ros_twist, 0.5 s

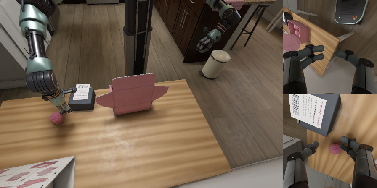R 268 -607 902, -26 0 -97, 97 -3 -26, 57, tips 0 -38 146, 12 36 147, -12 36 147. L 303 221 976, 1 -58 -82, -1 82 -58, 26, tips 0 22 129, 12 -21 130, -12 -21 130. Base. Camera 748 -483 1506, -49 33 -81, 48 87 6

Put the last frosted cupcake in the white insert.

right_twist: {linear: {x: -0.001, y: -0.141, z: -0.016}, angular: {x: -0.05, y: -0.35, z: -0.44}}
right_gripper: {position: 0.057}
right_thumb: {thumb_x: 0.000, thumb_y: 0.000, thumb_z: 0.000}
right_index: {index_x: 0.000, index_y: 0.000, index_z: 0.000}
right_middle: {middle_x: 0.000, middle_y: 0.000, middle_z: 0.000}
left_twist: {linear: {x: 0.000, y: 0.000, z: 0.000}, angular: {x: 0.00, y: 0.00, z: 0.00}}
left_gripper: {position: 0.026}
left_thumb: {thumb_x: 0.000, thumb_y: 0.000, thumb_z: 0.000}
left_index: {index_x: 0.000, index_y: 0.000, index_z: 0.000}
left_middle: {middle_x: 0.000, middle_y: 0.000, middle_z: 0.000}
cmd_vel: {linear: {x: 0.000, y: 0.000}, angular: {z: 0.000}}
